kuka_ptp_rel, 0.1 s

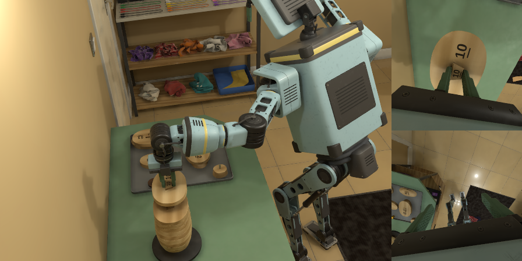R joints 140 19 -77 75 -73 114 -118, 513 -102 463, 0 0 -100, 0 -100 0, 110. L joints 105 128 -74 67 94 -100 -94, 9 807 290, 0 -1 -100, -56 -83 1, 25. Torso joints 409. Base. Camera -1004 1352 1395, 66 -44 -61, -60 -79 -8

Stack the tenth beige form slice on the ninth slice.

L: PTP_REL {A1 0.58, A2 -0.42, A3 -1.22, A4 -2.45, A5 -0.41, A6 1.00, A7 -2.40}
L: GRIP(0.0)
